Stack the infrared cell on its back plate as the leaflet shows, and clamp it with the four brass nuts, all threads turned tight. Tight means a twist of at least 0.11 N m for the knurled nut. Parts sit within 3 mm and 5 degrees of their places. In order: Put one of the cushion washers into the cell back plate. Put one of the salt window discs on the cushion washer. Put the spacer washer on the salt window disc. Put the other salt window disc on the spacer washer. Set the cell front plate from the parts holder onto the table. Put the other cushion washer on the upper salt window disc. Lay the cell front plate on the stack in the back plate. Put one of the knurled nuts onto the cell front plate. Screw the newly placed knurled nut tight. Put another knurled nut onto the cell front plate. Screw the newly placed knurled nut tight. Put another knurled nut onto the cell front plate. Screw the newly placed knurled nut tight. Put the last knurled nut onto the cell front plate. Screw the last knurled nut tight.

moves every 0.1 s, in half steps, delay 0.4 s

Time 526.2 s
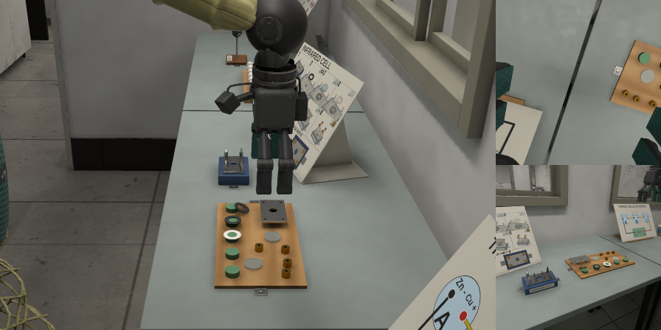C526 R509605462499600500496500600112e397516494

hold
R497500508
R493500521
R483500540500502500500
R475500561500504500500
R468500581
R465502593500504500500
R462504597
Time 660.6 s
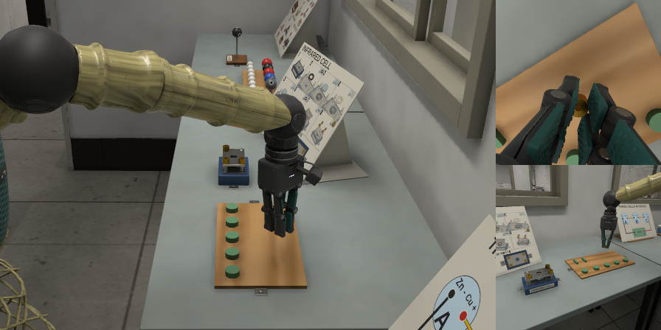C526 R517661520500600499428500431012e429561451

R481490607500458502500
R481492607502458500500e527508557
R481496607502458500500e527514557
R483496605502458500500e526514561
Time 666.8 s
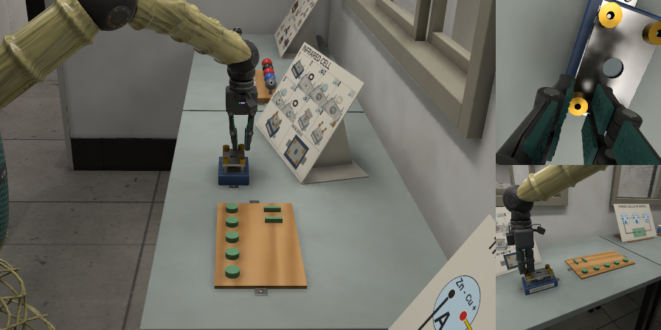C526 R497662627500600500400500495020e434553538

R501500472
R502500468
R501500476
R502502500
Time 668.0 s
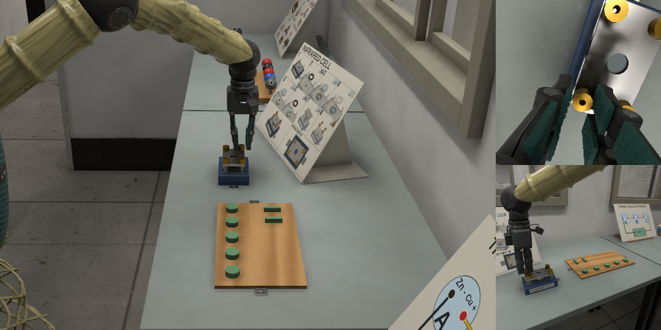C526 R497662629500600500400500495021e434554539

R497500446
R500498450
R504498465
R505498493
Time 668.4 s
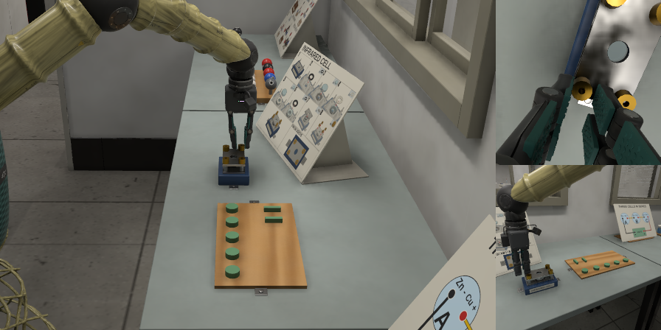C526 R496662630500600500400500495021e434554540

R506500519
R503502544
R499500555
R498500549
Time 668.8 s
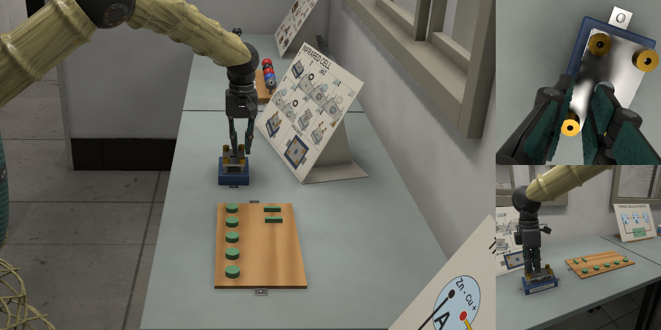C526 R497662621500600500400500495020e434551533

R494500533
R493500505
R491500479e501492476
R495498458
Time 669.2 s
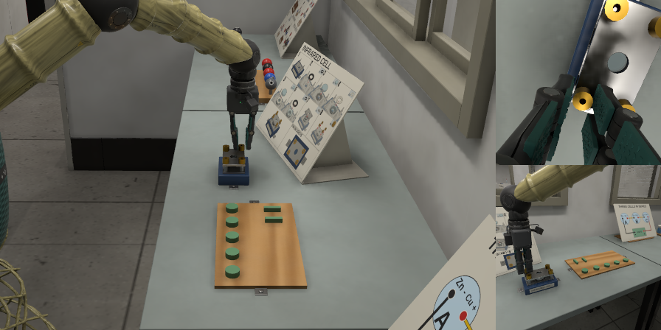C526 R497662630500600500400500495021e434554539

R497500446
R500498450
R504498463
R505498493
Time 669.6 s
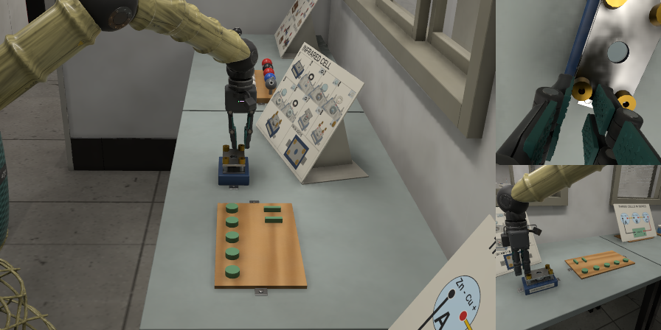C526 R496662630500600500400500495021e434554540

R506500519
R503502542
R501500554
R496500551
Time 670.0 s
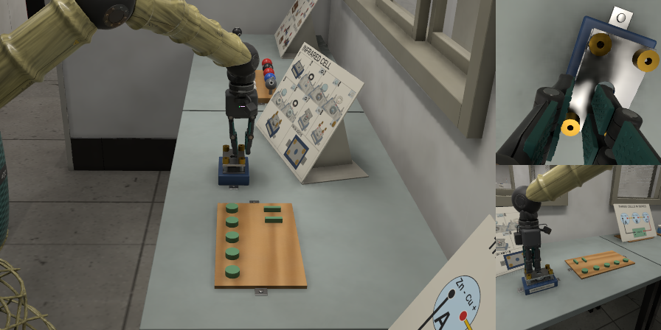C526 R497662621500600500400500495020e434552533

R492500535
R493500505
R493500479
R497500456
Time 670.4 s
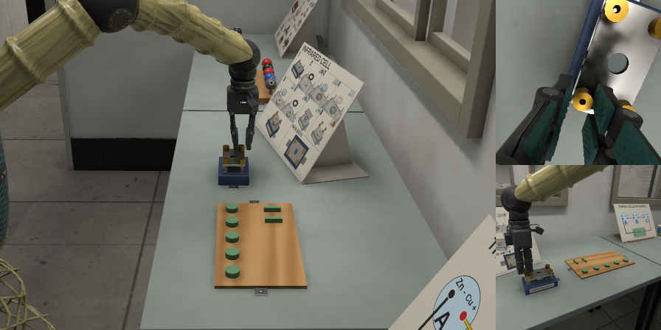C526 R497662629500600500400500495021e435555539

R497500446
R500498450e503488457
R504498465
R505498491
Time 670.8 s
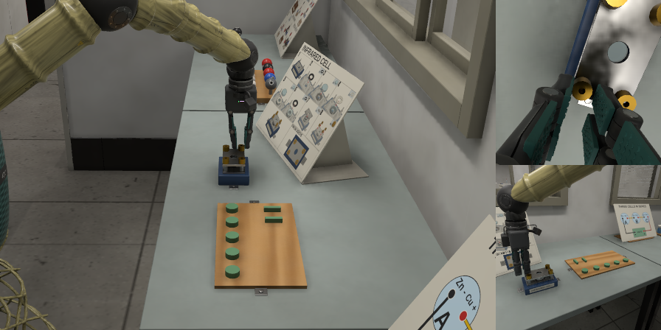C526 R496662630500600500400500495021e434554541

R506498519
R503502542
R498502553
R498500549
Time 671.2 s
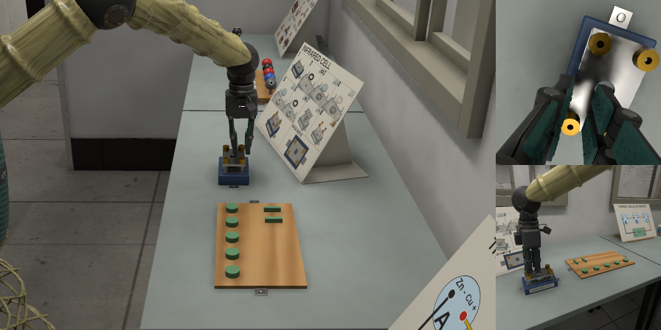C526 R497662621500600500400500495020e434552533

R492500535
R493500507
R493500479
R497498456
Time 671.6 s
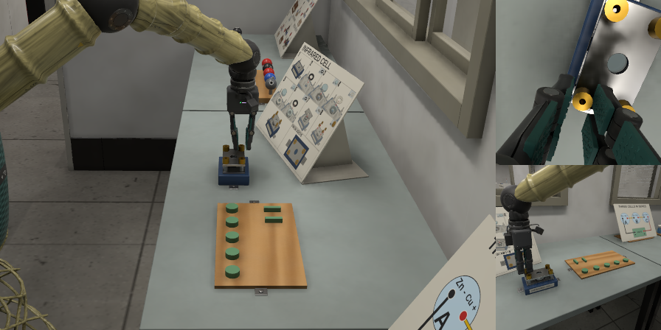C526 R497662628500600500400500495021e435555539

R497498446
R500498450
R504498463
R505498491e507506489
